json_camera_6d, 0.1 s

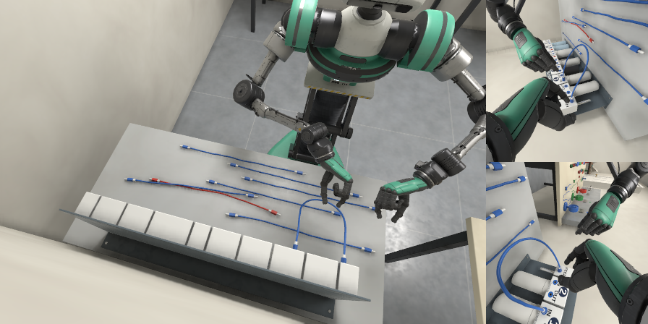R 276 124 806, -21 97 12, 96 22 -15, 14, tips 15 26 125, 15 68 125, 6 44 74, -10 40 66, -22 39 59. L 432 164 780, -22 97 12, 96 24 -14, 15, tips 15 -26 124, 15 -67 125, 6 -43 74, -10 -40 66, -21 -39 59. Base. Camera 1022, -2 -45 -89
{"right": {"position": [0.276, 0.124, 0.806], "rotation": [0.174, -0.085, 0.981, 0.963, 0.224, -0.151], "gripper": 0.014, "thumb": [0.015, 0.026, 0.125], "index": [0.015, 0.068, 0.125], "middle": [0.006, 0.044, 0.074], "ring": [-0.010, 0.040, 0.066], "little": [-0.022, 0.039, 0.059]}, "left": {"position": [0.432, 0.164, 0.780], "rotation": [0.167, -0.084, 0.982, 0.961, 0.237, -0.143], "gripper": 0.015, "thumb": [0.015, -0.026, 0.124], "index": [0.015, -0.067, 0.125], "middle": [0.006, -0.043, 0.074], "ring": [-0.010, -0.040, 0.066], "little": [-0.021, -0.039, 0.059]}, "base": [0.000, 0.000, 0.000]}

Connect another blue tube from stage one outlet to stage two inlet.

{"right": {"position": [0.274, 0.124, 0.806], "rotation": [0.177, -0.088, 0.980, 0.962, 0.228, -0.153], "gripper": 0.014, "thumb": [0.015, 0.026, 0.125], "index": [0.015, 0.068, 0.126], "middle": [0.006, 0.043, 0.074], "ring": [-0.010, 0.040, 0.066], "little": [-0.021, 0.039, 0.059]}, "left": {"position": [0.431, 0.164, 0.781], "rotation": [0.166, -0.089, 0.982, 0.962, 0.234, -0.141], "gripper": 0.015, "thumb": [0.015, -0.025, 0.124], "index": [0.015, -0.067, 0.125], "middle": [0.006, -0.043, 0.074], "ring": [-0.010, -0.040, 0.067], "little": [-0.021, -0.039, 0.059]}, "base": [0.000, 0.000, 0.000]}
